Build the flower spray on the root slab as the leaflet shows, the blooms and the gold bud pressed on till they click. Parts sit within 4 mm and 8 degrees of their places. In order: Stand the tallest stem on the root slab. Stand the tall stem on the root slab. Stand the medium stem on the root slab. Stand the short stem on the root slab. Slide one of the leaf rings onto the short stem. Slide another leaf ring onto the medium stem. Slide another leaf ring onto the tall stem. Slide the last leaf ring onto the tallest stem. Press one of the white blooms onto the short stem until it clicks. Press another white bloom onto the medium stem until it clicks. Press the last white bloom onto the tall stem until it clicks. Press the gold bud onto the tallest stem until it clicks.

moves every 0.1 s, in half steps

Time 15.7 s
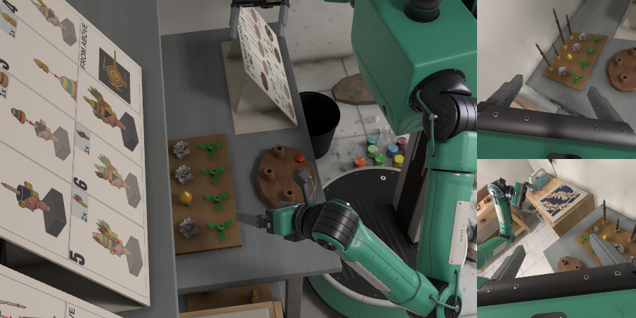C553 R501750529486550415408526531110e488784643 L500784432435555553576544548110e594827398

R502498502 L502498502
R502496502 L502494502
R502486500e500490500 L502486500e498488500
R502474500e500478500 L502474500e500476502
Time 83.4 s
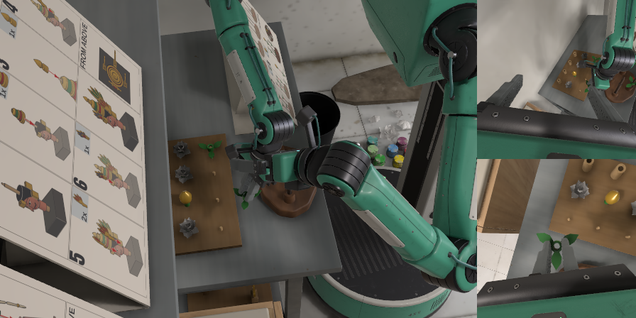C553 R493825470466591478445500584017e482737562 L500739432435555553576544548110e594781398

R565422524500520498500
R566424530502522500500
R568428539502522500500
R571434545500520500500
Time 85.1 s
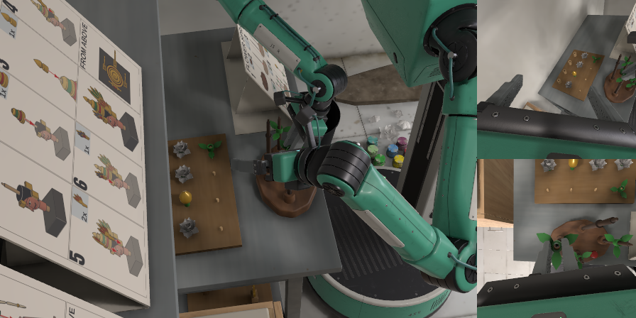C553 R519807490462592488468500595017e481728563 L500739432435555553576544548110e594782398

R502520502
R502526502
R502534502
R502542502
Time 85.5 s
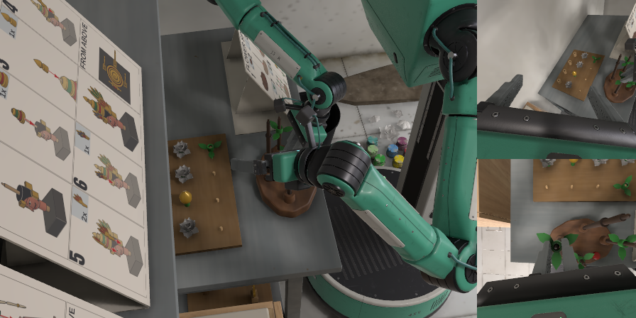C553 R519813490463592488468500595017e481732562 L500739432435555553576544548110e594782398

R502544502
R504536503
R504522503
R501510504
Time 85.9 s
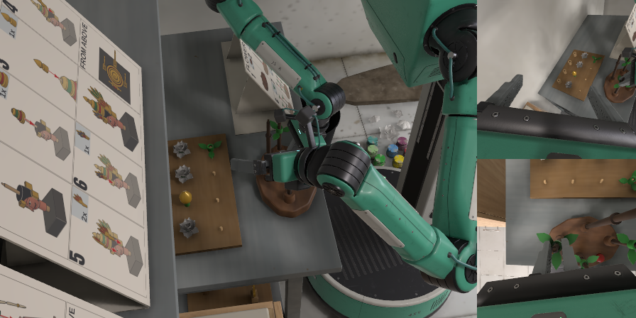C553 R519821490463592488468500595017e482737562 L500739432435555553576544548110e594782398

hold
hold
R502500502
R502500502500500500514
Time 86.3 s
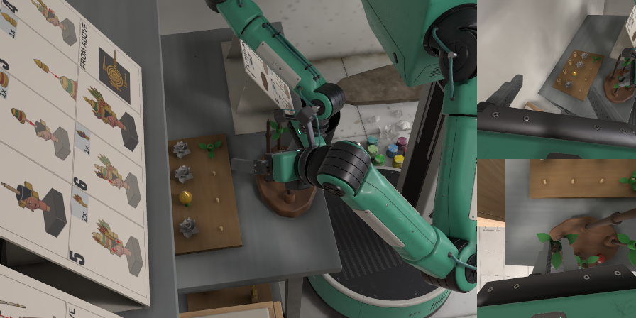C553 R519821490462592487468500595017e482738562 L500739432435555553576544548110e594782398

R502496502
R502494502
hold
R500496502
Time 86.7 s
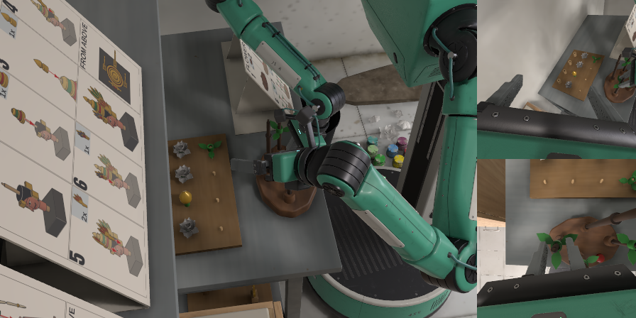C553 R519821490463592487468500595031e482737562 L500739432435555553576544548110e594782398

hold
hold
R502498502
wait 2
R506476503
R507450505
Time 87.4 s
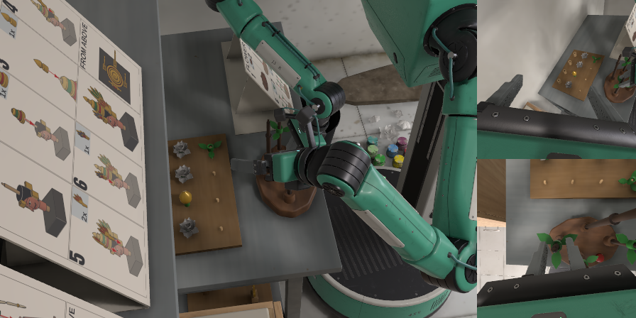C553 R520819490463592487468500595031e482736562 L500739432435555553576544548110e594782398

R503426509500498500500
R494412513500492498500
R469414523500490498500
R445432535502490498500
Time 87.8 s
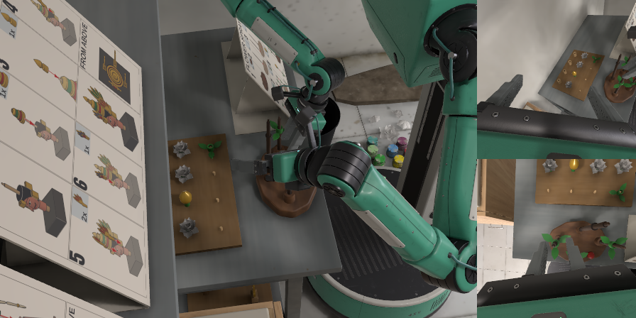C553 R517802492464592486464500593031e479724568 L500739432435555553576544548110e594782398

R427460546503490496500
R419484553501490496503e485468597
R419506556500490498500
R422520561502490498500
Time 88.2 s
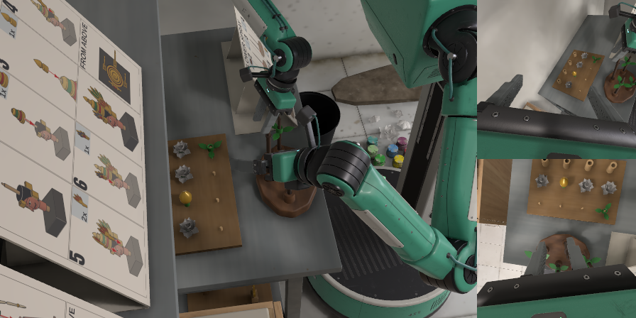C553 R500797503467593484457500590034e475717589 L500739432435555553576544548110e593782397

R430534563502490498500
R436544564501490496500
R438552562501490496500
R442556563502490498504
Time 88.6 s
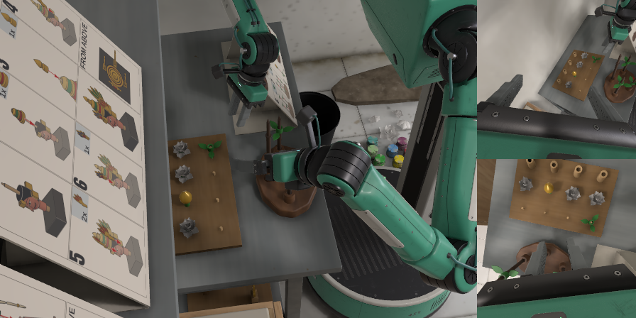C553 R485807516471594483450500586034e475720608 L500739432435555553576544548110e593782397

R450562562502490498500
R455566559500490498504
R459570558500490498500e511524543
R464576554500490498500
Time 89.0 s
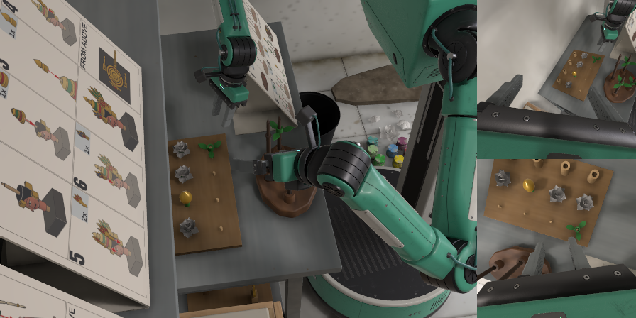C553 R474822528474595482443500582040e478726620 L500739432435555553576544548110e594782397

R468580551502490498500
R473584546502490498500
R477586538500490498500
R483582527500492498500
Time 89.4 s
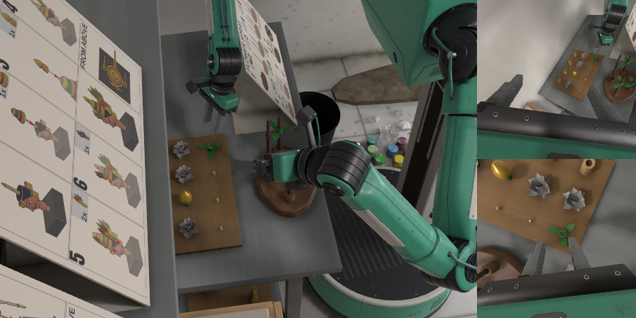C553 R467840538477595481437500577040e480734625 L500739432435555553576544548110e594782398

R491564517
R497542506
R500522502
hold
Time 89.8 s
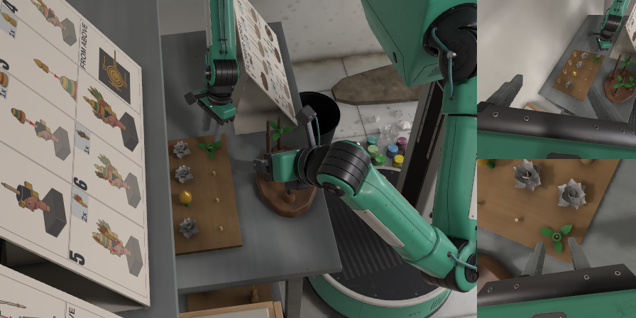C553 R465851540478596481435500576040e480740623 L500739432435555553576544548110e594782398

hold
hold
R498524500500500500494
R495550495500500500491
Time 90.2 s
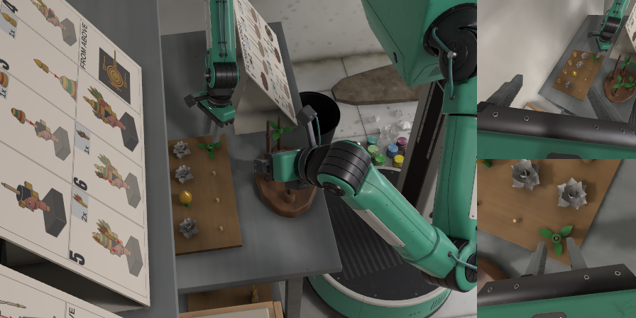C553 R465855540478596481435500576031e480741622 L500739432435555553576544548110e594782398

R495556493
R495546495
R496524499
R500506500
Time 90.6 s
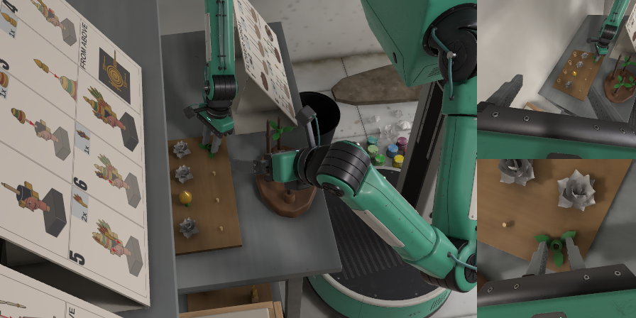C553 R464863538478596481436500576031e481748618 L500739432435555553576544548110e594782398

hold
R504498503500500500469
R502498502
hold
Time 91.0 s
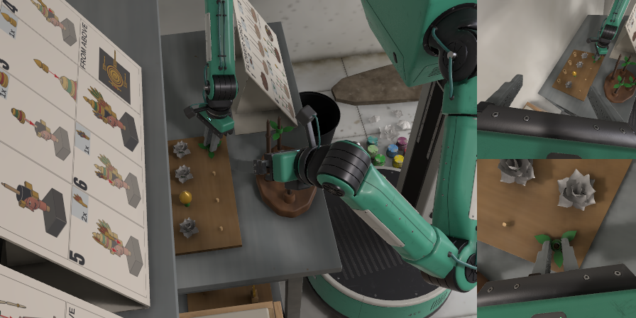C553 R464863538478596481436500576018e481748618 L500739432435555553576544548110e594782398

hold
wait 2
R502476500
R504452499500502502500
R512430492500510502500
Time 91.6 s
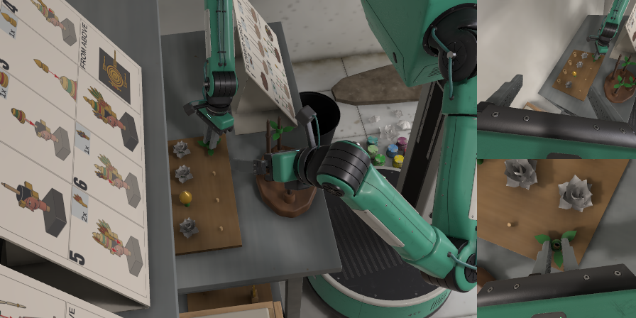C553 R464858538477596481436500577018e480745620 L500739432435555553576544548110e594782398

R525418486500516500500
R532406479500518498500e491454503
R539404473500520500500e489452492
R544404469500522500500
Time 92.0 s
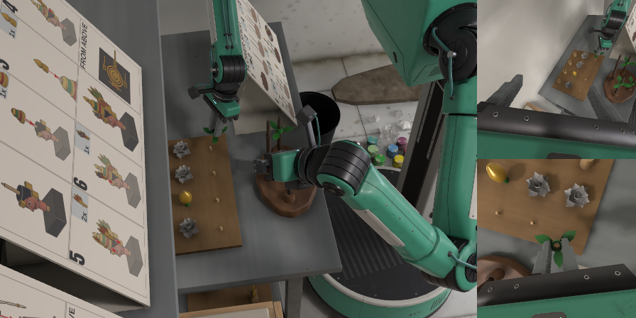C553 R470839534475595484447500585018e479736621 L500739432435555553576544548110e594782398

R548406468500520500500
R551408466500520498500
R551410464500520498500
R553412463500520500500
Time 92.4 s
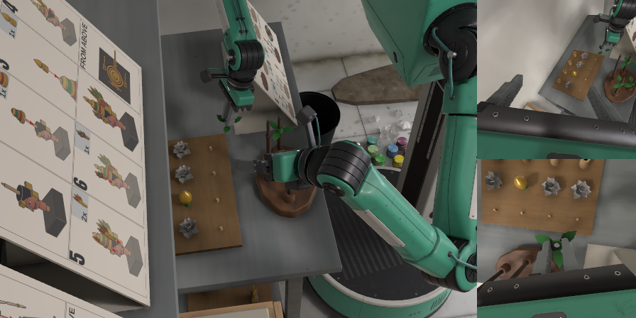C553 R481819526473596488461500592018e477728616 L500739432435555553576544548110e594782398

R558414460500522500500
R560420458500520500500
R565422457500520500500
R567428455500520500500e495468424
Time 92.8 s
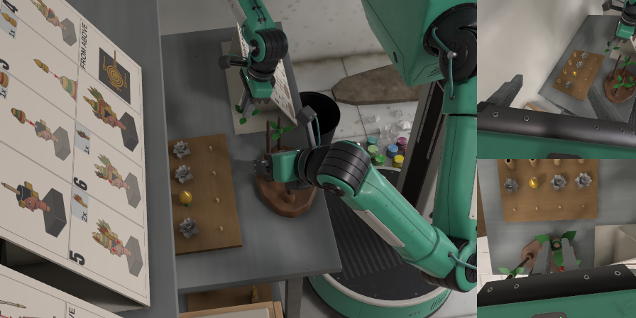C553 R494801517471595492476500597018e475722603 L500739432435555553576544548110e594782398

R565440455500516500500
R553466463500510500500
R539490476
R520498489
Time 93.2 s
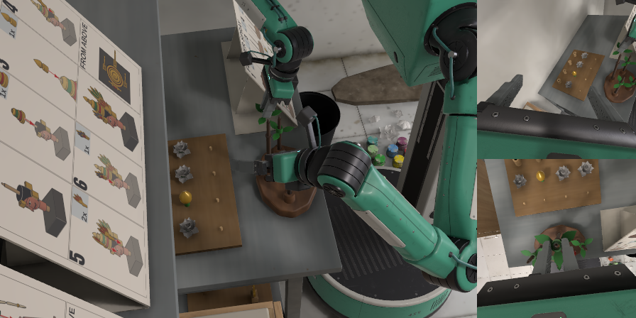C553 R505793509471595495484500599018e475718589 L500739432435555553576544548110e594781398

hold
hold
hold
R504508503
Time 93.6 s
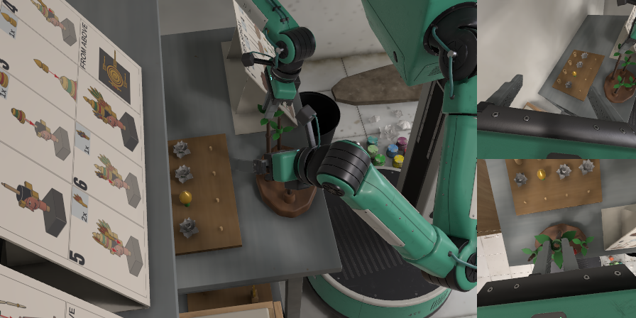C553 R506793508471596495484500599018e475718588 L500739432435555553576544548110e594781398

R504516503500498498500
R501520504
R501518504
R501518504
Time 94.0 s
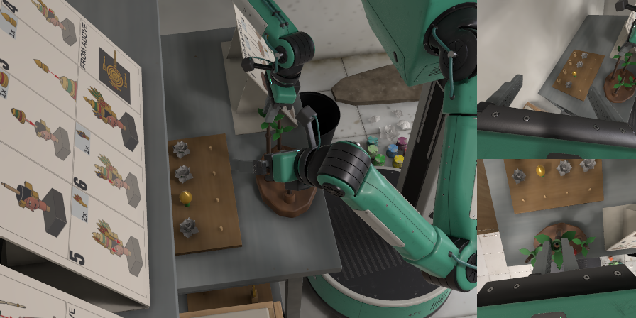C553 R506797508472596495483500599018e475721588 L500739432435555553576544548110e594781398

R502520502
R502528502
R502536502
R502540502
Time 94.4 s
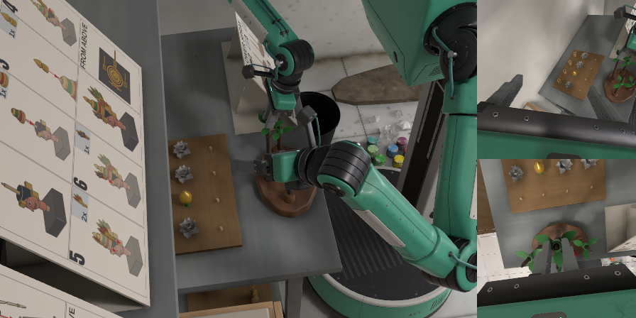C553 R506803508472596495483500599018e475725588 L500739432435555553576544548110e594781398

R502542502
R502534502
R502524502
R502512502
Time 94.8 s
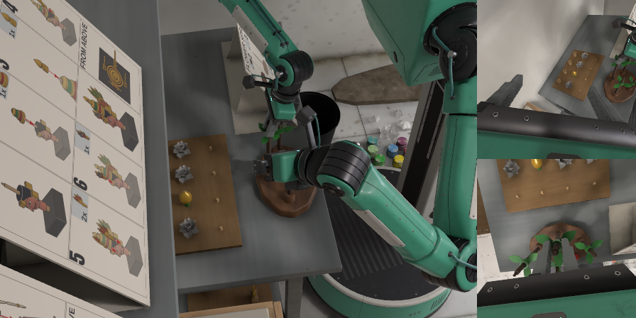C553 R506811508472596495483500599018e476730587 L500739432435555553576544548110e594781398

hold
hold
hold
R502498502500500500513
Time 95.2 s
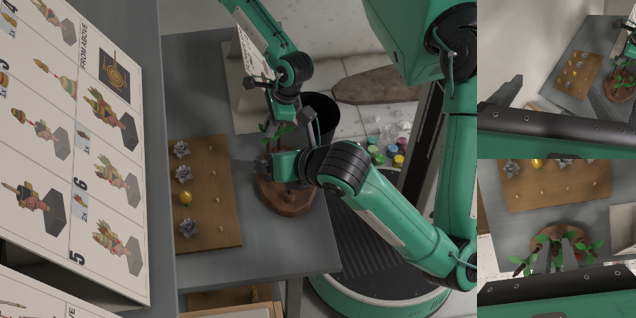C553 R506811508472596495483500599018e476730587 L500739432435555553576544548110e594781398

R502494502
hold
hold
hold
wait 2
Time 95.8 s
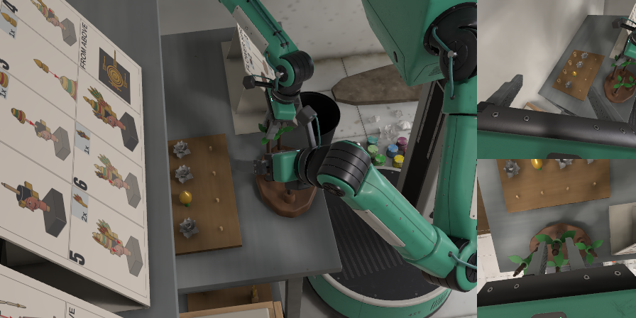C553 R506811508472596495483500599031e476730587 L500739432435555553576544548110e594781398

R504476503
R505452505
R497436506500502502500
R483434505502504502500
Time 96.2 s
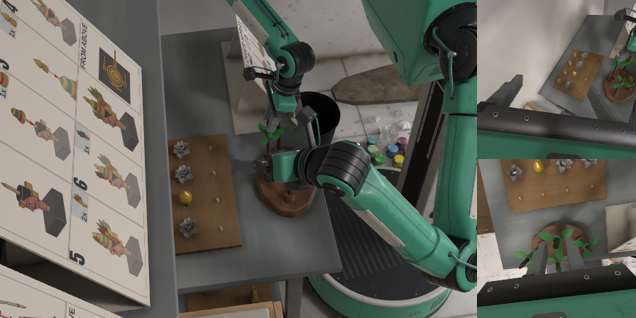C553 R506802509471596495483500599031e475725588 L500739432435555553576544548110e594781398

R456454506502506502500
R430488508500506502508e498478534
R417518509500506502500e498498534
R413538511499506504513
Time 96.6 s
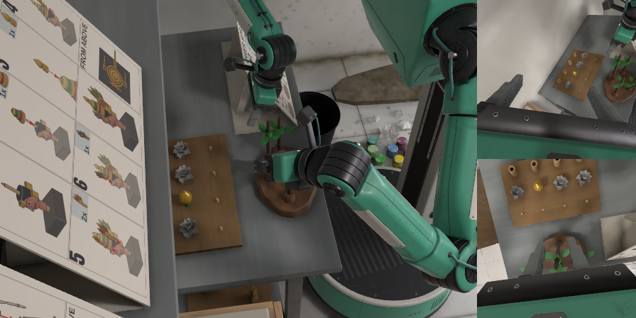C553 R493798510469595497488499599039e475720594 L500739432435555553576544548110e594782398

R419552510499506504500
R423560509499508504513
R428568507499508506500
R434570506499506506513
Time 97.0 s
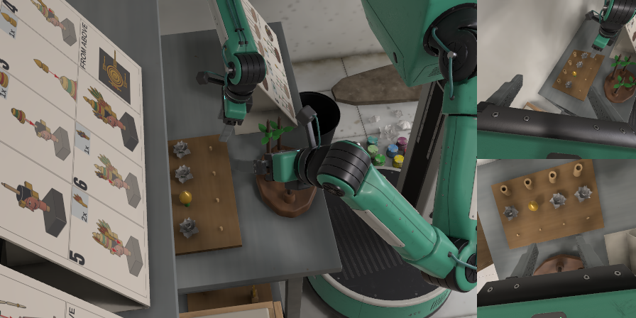C553 R475812511467594499493499600064e475727597 L500739432435555553576544548110e594782398

R438574507499506504500
R440576507499506504505
R444578508499506506500e506544487
R448580505499508506500e507544481
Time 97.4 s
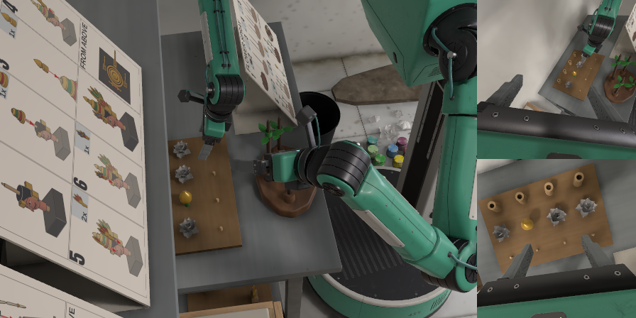C553 R461828512464593500498499600082e476737596 L500739432435555553576544548110e594782398

R455580504499506504500e510548479
R463576503499504504500e512548480
R473560503
R487542502
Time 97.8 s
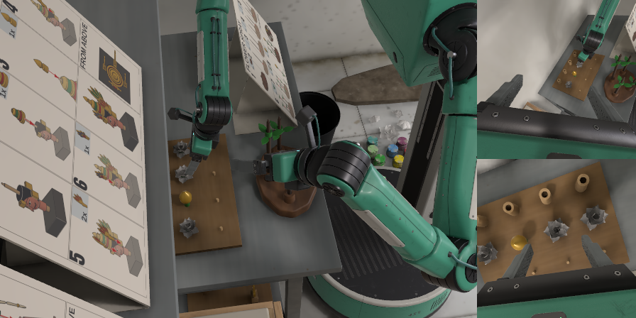C553 R452845512462593502502499600082e478746592 L500739432435555553576544548110e594781398

R495520503
hold
hold
R502498500
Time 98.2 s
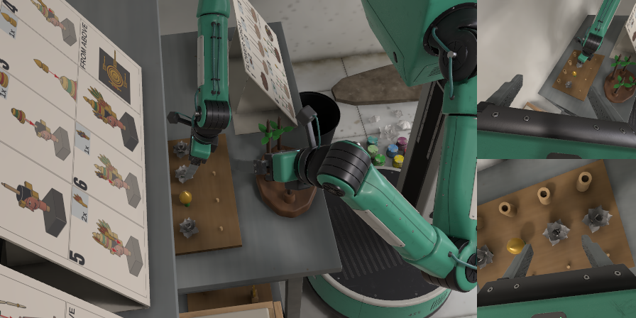C553 R451847512462592501502499600082e479748591 L500739432435555553576544548110e594781398

R500502500498500500497
R492520501
R483540503500500500497
R479554502
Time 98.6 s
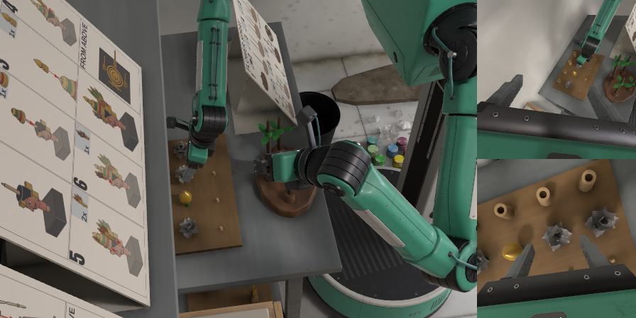C553 R449854512462593501502500600076e480751590 L500739432435555553576544548110e594781398

R477556502498502500500
R481548503
R485534503
R493516503
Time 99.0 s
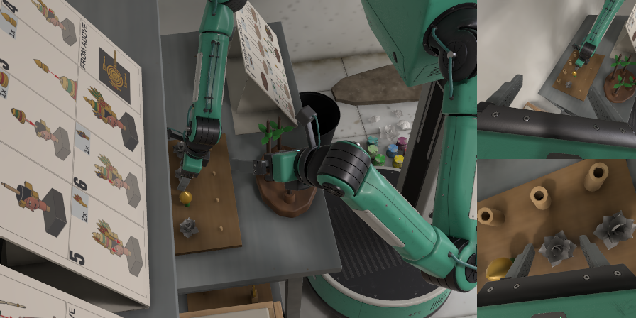C553 R444863512462593501503500600076e483758587 L500739432435555553576544548110e594781398

hold
hold
R502498502500500500460
R502498502500500500460
R502498502500500500460
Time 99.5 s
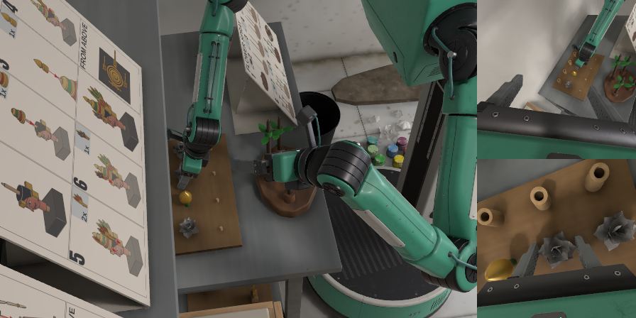C553 R445863512462593501503500600061e483759587 L500739432435555553576544548110e594781398

R502500502500500500490
R502500502500500502490
R502500502500500502490
hold
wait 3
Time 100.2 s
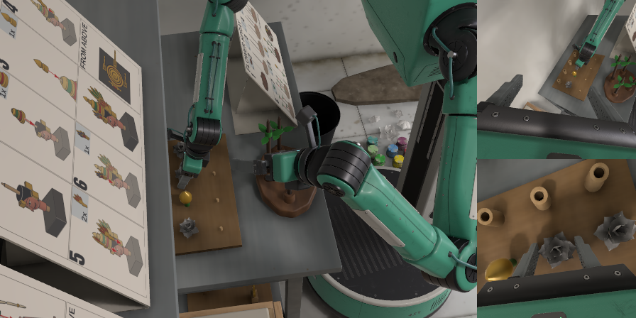C553 R445863512462592501503500600060e483759586 L500739432435555553576544548110e594781398

R502478502
R502454502500496498500e486468510
R502430502500488500500e480450521
R508416501500480500500e479440529
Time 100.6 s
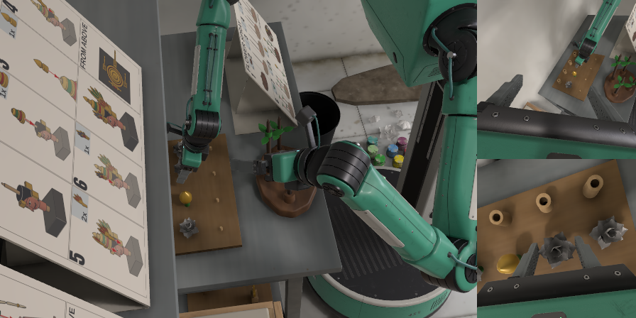C553 R445855512462592499498500600060e480752590 L500739432435555553576544548110e594782398

R513404504500476500500
R521398510500472498500
R532398514500472498500
R542402516500472500500
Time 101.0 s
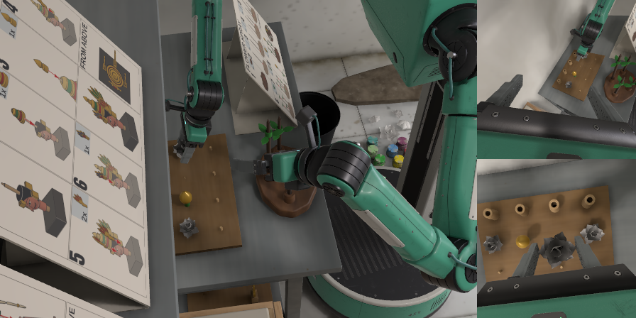C553 R449833514463592492478500598060e476737600 L500739432435555553576544548110e594782398

R552410517500472500500
R561414521500470498500e499438549
R573426523500472498500e502444545
R581434525500472498500e504454543
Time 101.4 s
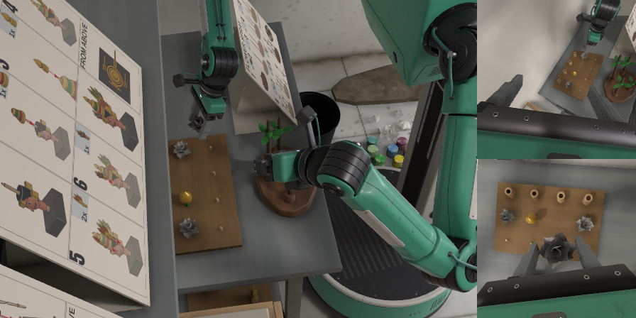C553 R462815518465592484458500591060e476724611 L500739432435555553576544548110e594782398

R589446522500470500500e506462536
R596458519500472500500
R604470519500472498500
R605482515500472498500
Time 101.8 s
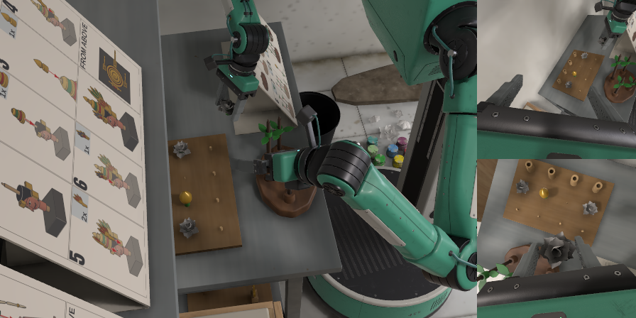C553 R483805522470592477439500579060e477717618 L500739432435555553576544548110e594781398

R606492509500472500500
R609502505500470500500
R610512499500470498500
R607522493500472498500
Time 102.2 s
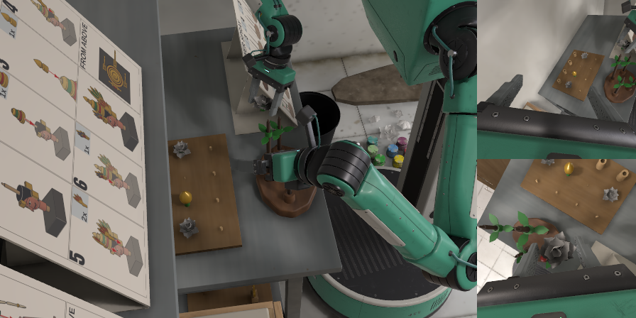C553 R506806524476593471423500564060e476720614 L500739432435555553576544548110e594781398

R602532488500472500500
R597538483500472500500
R588546475500476500500
R573552468498482500500
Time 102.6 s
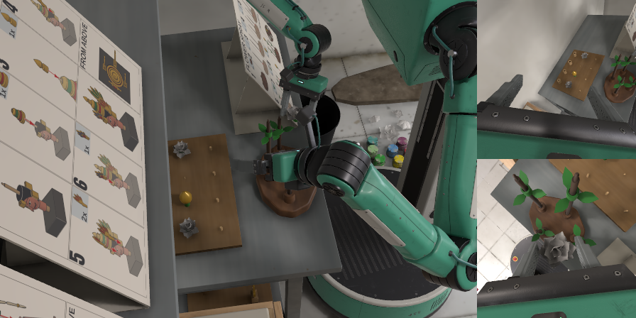C553 R527814519482593467412500547060e475731599 L500739432435555553576544548110e594781398

R546546472
R522534480
R508518489
hold
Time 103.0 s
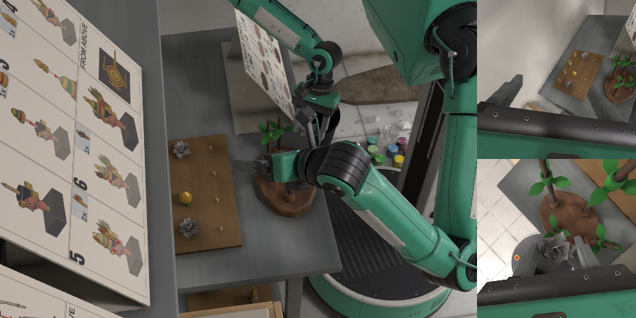C553 R533822514484592466410501544060e477740591 L500739432435555553576544548110e594781398

hold
hold
R493502482
R486504465
